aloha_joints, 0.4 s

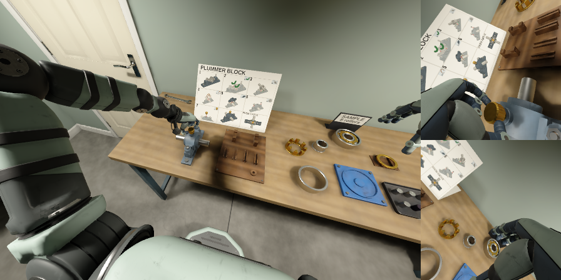R joints 169 58 47 103 80 -19 -52, 447 -355 344, 0 0 -100, 100 0 0, 81, tips 13 -10 103, 18 89 104, 3 90 105, -11 90 102. L joints 145 31 12 112 5 -8 -52, 517 209 122, -1 -1 -100, -83 56 1, 18, tips 14 -19 91, 14 -60 92, 6 -38 53, -8 -35 48. Torso joints 721. Base. Head 14 52. Camera 126 19 597, 60 15 -79, 25 -97 0
[2.528, 0.549, 0.209, 1.950, 0.085, -0.142, -0.902, 0.22, 0.014, -0.019, 0.091, 0.014, -0.060, 0.092, 0.006, -0.038, 0.053, -0.008, -0.035, 0.048, 2.956, 1.013, 0.815, 1.790, 1.392, -0.334, -0.907, 1.00, 0.013, -0.010, 0.103, 0.018, 0.089, 0.104, 0.003, 0.090, 0.105, -0.011, 0.090, 0.102, 0.721, 0.000, 0.000, 0.000, 0.249, 0.902]

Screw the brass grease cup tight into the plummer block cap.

[2.522, 0.236, 0.362, 2.052, 0.597, 0.115, 0.226, 0.24, 0.014, -0.019, 0.091, 0.014, -0.061, 0.091, 0.006, -0.037, 0.060, -0.008, -0.034, 0.054, 2.955, 1.012, 0.814, 1.789, 1.391, -0.334, -0.907, 1.00, 0.013, -0.010, 0.103, 0.018, 0.089, 0.104, 0.003, 0.090, 0.105, -0.011, 0.090, 0.102, 0.720, 0.000, 0.000, 0.000, 0.248, 0.902]
